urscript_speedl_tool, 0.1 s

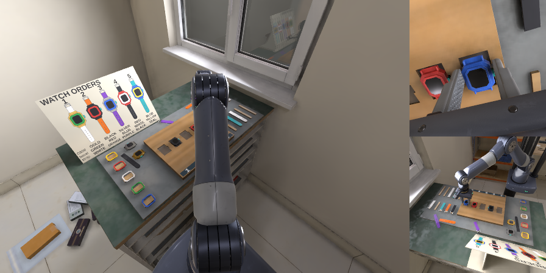R -7 618 723, -1 100 -1, 69 2 72, 41. Base. Head -43 46. Camera 1530, 0 72 69, 100 0 0

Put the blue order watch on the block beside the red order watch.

speedl(in_tool([0.005, -0.004, 0.024, 0.00, 0.00, 0.00]), a=5)
rq_move(180)
set_base([0.000, 0.000, 0.00])
set_head([0.00, 0.00])
